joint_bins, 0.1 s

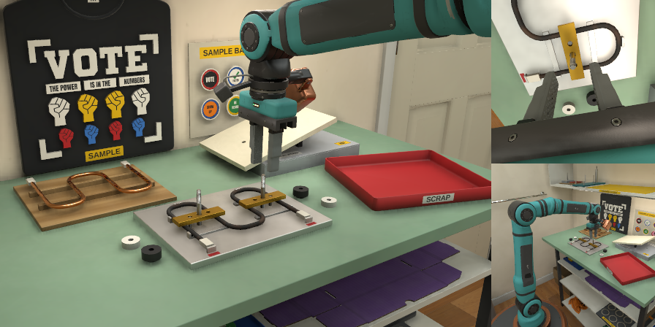R joints -3 2 101 1 76 92, 679 40 105, 1 1 -100, 100 2 1, 40. Camera -69 590 432, 78 -53 -34, -56 -83 2

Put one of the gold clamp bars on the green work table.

128 128 128 128 128 128 92
